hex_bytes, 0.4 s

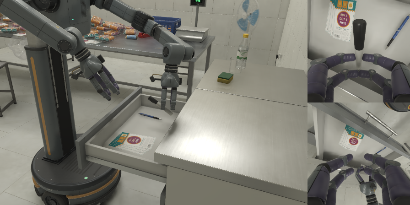R -165 445 1007, 54 84 7, -16 2 99, 30, tips 22 -24 176, 22 25 176, -22 24 176, -22 -24 176. L 77 560 1074, -6 97 -22, 5 22 97, 12, tips 22 15 156, 22 -16 156, -22 -8 152, -22 8 152. Camera 670, 1 44 90, 100 -3 0

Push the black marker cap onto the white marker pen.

C0E6E472D8699D7980CCC8008008008008008008008008008008008007917E087C77C553A53FFF8058018028007F380E8007F380D80080D804
